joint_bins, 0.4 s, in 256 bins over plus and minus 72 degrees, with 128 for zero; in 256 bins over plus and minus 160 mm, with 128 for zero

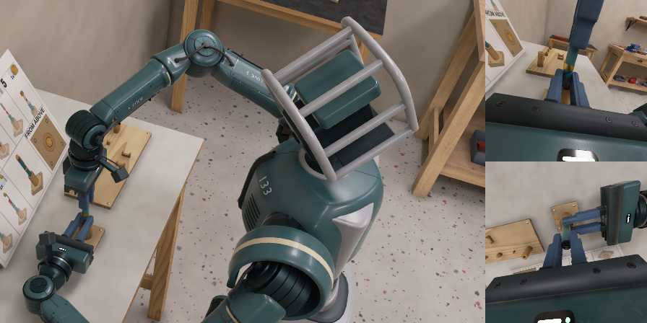R joints 110 0 -115 73 -62 75 63, 487 39 1012, -1 -1 -100, -1 100 -1, 14. L joints 34 31 -42 77 134 -63 88, 489 45 950, 1 -100 0, -100 -1 1, 14. Torso joints 419. Base. Camera 112 881 2048, 6 -73 -68, -95 -24 18

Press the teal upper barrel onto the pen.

128 128 128 128 128 128 128 1 128 128 128 128 128 128 128 0 128 128 128 128
